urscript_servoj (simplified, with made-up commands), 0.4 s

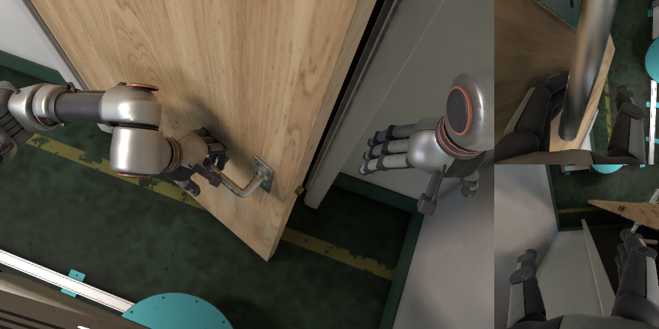R joints -24 134 32 98 -51 85 118, 477 -326 1196, 0 0 -100, 0 100 0, 126, tips 0 -75 145, 23 74 147, 0 74 147, -23 74 147. L joints 57 24 -57 123 -129 96 -118, 455 3 958, 38 -34 -86, -86 21 -46, 54, tips 0 76 145, 23 4 138, 0 4 138, -23 -4 141. Torso joints 684. Camera 186 -166 1913, 28 10 -95, 36 -93 0
right: servoj([-0.4183, 2.3365, 0.5611, 1.7168, -0.8887, 1.4842, 2.0616])
right: rq_move(0)
right: set_thumb([0.000, -0.075, 0.145])
right: set_index([0.023, 0.074, 0.147])
right: set_middle([0.000, 0.074, 0.147])
right: set_ring([-0.023, 0.074, 0.147])
left: servoj([0.9932, 0.4121, -1.0034, 2.1461, -2.2571, 1.6824, -2.0556])
left: rq_move(145)
left: set_thumb([0.000, 0.076, 0.145])
left: set_index([0.023, 0.004, 0.138])
left: set_middle([0.000, 0.004, 0.138])
left: set_ring([-0.023, -0.004, 0.141])
set_torso([0.684])

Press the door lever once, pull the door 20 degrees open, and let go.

left: servoj([0.9516, 0.6061, -0.9311, 2.2380, -2.1428, 1.6235, -2.1104])
left: rq_move(146)
left: set_ring([-0.023, 0.005, 0.137])
